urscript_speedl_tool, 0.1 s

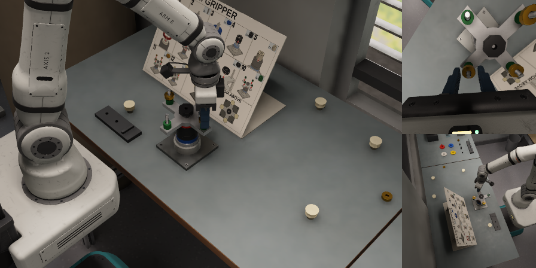R 5 914 962, -1 100 0, -5 0 100, 33. Base. Camera 1068, 0 71 70, 100 0 0

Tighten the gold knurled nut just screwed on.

speedl(in_tool([0.000, 0.000, 0.000, 0.00, 0.00, 0.00]), a=5)
rq_move(224)
set_base([0.000, 0.000, 0.00])
